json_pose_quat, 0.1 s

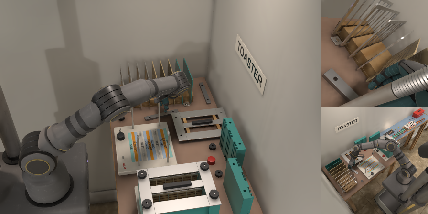R 481 307 57, 0 0 -100, -18 98 0, 29, tips 13 19 105, 17 60 105, 3 61 105. Base. Camera 275 -780 1009, 13 75 -65, 99 -17 0
{"arm": {"position": [0.481, 0.307, 0.057], "rotation": [0.003, -0.092, 0.996, 0.000], "gripper": 0.029, "thumb": [0.013, 0.019, 0.105], "index": [0.017, 0.060, 0.105], "middle": [0.003, 0.061, 0.105]}, "base": [0.000, 0.000, 0.000]}

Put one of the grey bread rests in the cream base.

{"arm": {"position": [0.482, 0.309, 0.051], "rotation": [0.002, -0.091, 0.996, 0.000], "thumb": [0.013, 0.018, 0.105]}}
